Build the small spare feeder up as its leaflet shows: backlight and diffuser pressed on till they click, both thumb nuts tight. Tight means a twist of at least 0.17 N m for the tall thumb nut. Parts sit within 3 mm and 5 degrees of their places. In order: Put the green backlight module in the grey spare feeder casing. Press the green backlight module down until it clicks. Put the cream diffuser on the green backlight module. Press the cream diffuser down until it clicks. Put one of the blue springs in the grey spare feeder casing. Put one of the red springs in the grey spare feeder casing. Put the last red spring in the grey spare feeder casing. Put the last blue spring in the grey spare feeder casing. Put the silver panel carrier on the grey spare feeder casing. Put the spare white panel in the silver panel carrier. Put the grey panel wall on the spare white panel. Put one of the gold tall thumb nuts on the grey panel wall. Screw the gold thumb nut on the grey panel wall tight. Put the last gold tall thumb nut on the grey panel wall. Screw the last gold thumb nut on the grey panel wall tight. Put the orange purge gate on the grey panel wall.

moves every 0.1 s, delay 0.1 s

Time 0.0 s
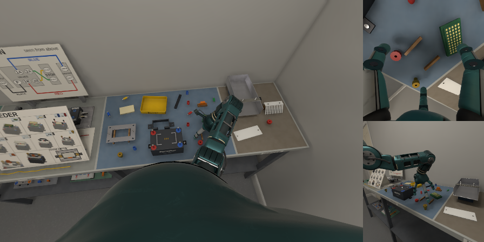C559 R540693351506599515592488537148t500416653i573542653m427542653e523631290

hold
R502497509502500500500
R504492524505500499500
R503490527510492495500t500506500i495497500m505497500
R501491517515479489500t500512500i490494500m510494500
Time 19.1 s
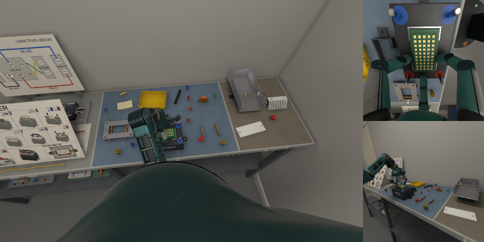C559 R476675339500600500459500409059t500462652i535520652m468518651e492644267

Rt500503500m503498500
hold
R500498501
R500497501
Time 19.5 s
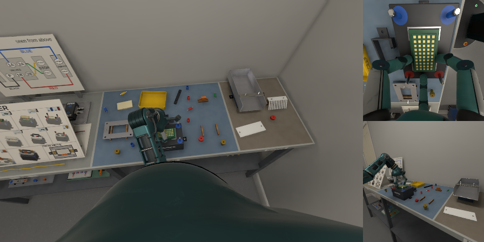C559 R476675339500600500459500409055t500464652i534520652m472516651e492644267

hold
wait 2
Rt500501500i497498499
Rt500499500i501500500
Rm499501500
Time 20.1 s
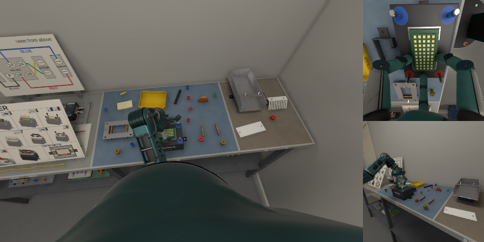C559 R477674339499600501459500409056t500464652i535520653m472516651e492644267

Rt500498500i501501500m498501500
R500500500t500497500i501501500m497502500
Rt500496500i503501500m497502500
Rt500495500i505503499m492504500
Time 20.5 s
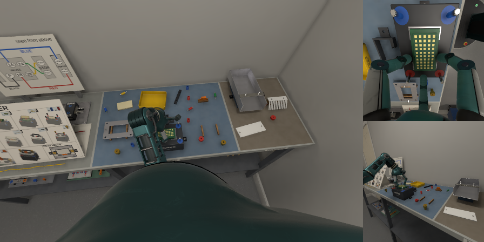C559 R477674339499600501459500409061t500461652i537521653m470517651e492644267

Rt500496501i503502500m493504501
Ri500500499
Rt500498500i499499500m497502501
hold
hold
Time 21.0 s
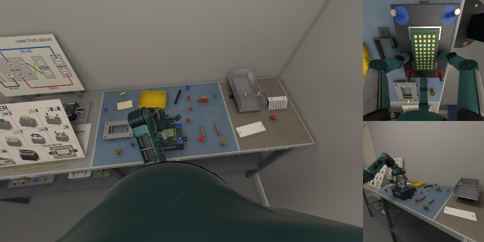C559 R477674339500600501459500409072t500456652i539523652m462522653e492644267

hold
R500485500
R498470500502500501500t500497500i502501500m497502500
R491467503509502503500t500494500i505503500m494503500
R483476505517504506500
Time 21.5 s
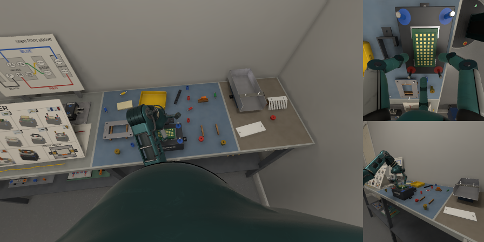C559 R476668339499600502459501409074t500455652i539523652m461522653e491644269

R477484506523506509500
R474488506525506512500
R471491506525506515500
R468495506525506517500
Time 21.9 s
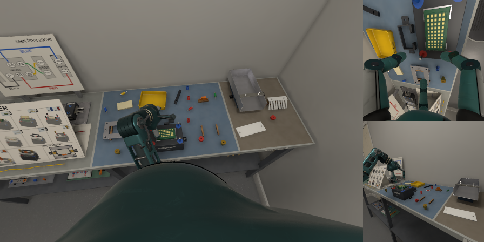C559 R467660342489594531451522416084t500450652i544525652m456525653e492645261

R464502507523506519500
R460508507521505521500
R454512505516504524500
R449514503510503524500
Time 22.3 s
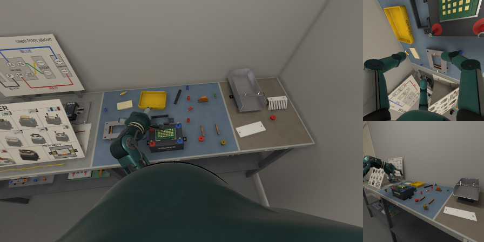C559 R452659346471574561437533430084t500450652i544525652m456525653e496647251

R447514502503503522500
R449512501497502518500
R467507500496501511500
hold
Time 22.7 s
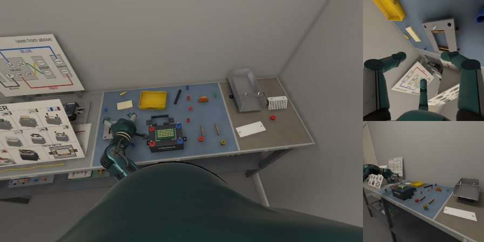C559 R431665347454558567426517435084t500450652i544525652m456525653e492647253

hold
R502499500
B501500500
B507500500
